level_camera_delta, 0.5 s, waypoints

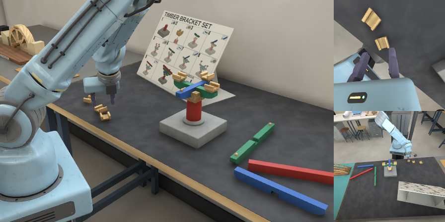R -179 460 999, -6 96 26, 97 -1 26, 48. Base. Camera 1352, 0 45 90, 100 0 0

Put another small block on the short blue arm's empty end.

R495550507500492500500 B500500500
